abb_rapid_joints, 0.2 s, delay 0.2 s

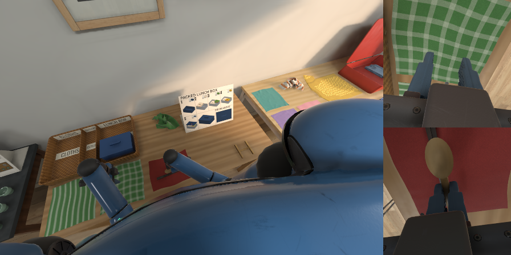R joints -42 -5 101 0 -96 -49, 324 0 823, 1 0 -100, 100 2 1, 9. L joints 21 -7 117 0 -111 -110, 365 325 903, -1 1 -100, -100 -1 1, 39. Torso joints 750. Base. Camera 94 -24 1661, 49 -18 -85, -35 -94 0
T_ROB_R: MoveAbsJ [-41.8,-5.0,101.0,-0.4,-96.0,-49.3], vmax, fine, tool0;
T_ROB_R: g_MoveTo 9.1;
T_ROB_L: MoveAbsJ [20.7,-6.5,117.0,-0.5,-110.6,-110.2], vmax, fine, tool0;
T_ROB_L: g_MoveTo 39.3;
Set_torso [750.4];
Set_base [0.0,0.0,0.0];

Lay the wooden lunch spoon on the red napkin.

T_ROB_R: MoveAbsJ [-47.5,-1.5,94.3,-0.3,-92.4,-43.2], vmax, fine, tool0;
T_ROB_R: g_MoveTo 5.3;
Set_base [0.0,-0.1,0.0];
